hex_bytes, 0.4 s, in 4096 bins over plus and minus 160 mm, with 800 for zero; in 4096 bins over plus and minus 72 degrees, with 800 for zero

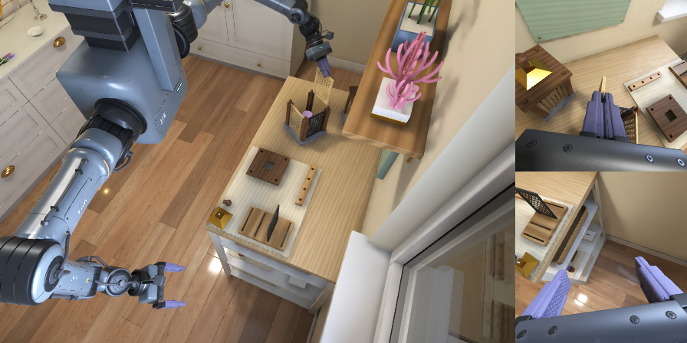R -253 982 215, 62 77 10, 15 1 -99, 94. L 283 901 1072, 39 65 -65, -86 0 -52, 4. Base. Camera 2045, -1 84 54, 100 2 0

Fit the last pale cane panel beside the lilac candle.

8008008008008008000007AB7FF84C800800800FEF800800800
